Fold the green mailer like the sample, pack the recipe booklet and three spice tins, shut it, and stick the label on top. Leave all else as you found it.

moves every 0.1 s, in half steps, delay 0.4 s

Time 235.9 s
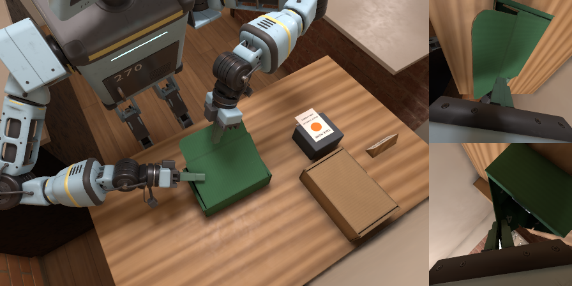C561 R485685323595529507471582549006e356666310 L489665340477591465548479415000e558611412

L486530524e497506497
L488540522
L491552517
L495560510
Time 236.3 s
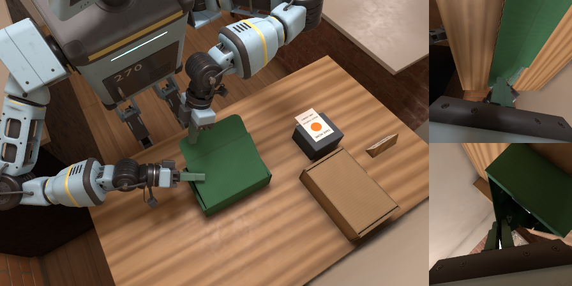C561 R485685323595529507471582549006e356666310 L477667342477591465548479415000e554610404

L503560497499500499500
L508554488493500496500
L514548476486500491500
R499498501504500499500 L519544468481500488500
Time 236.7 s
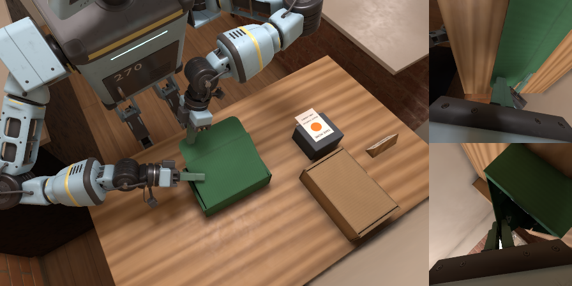C561 R485686323595530507470583548007e356665310 L476678345477590464548479415000e554616404

R500500503503500497500 L523534463478500488500e497520494
R498502504500500497500 L523528463476500486500
R497506506496498496500 L519520468478500485500
R496508507495498494510 L515516475481500488500
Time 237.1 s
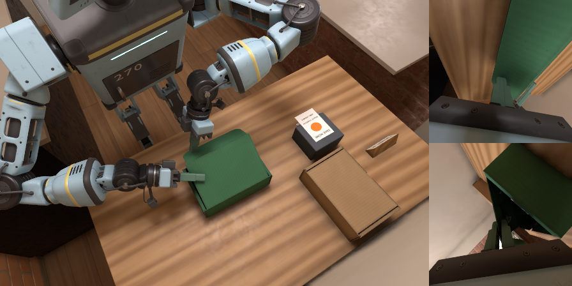C561 R485686323595530507470583548007e356665310 L478686340482588456546468417000e554622402

R495516510497498497506 L507518490
R494520511 L498518507
R492526512 L492516518504498502500
R492528512 L491512519510500505500
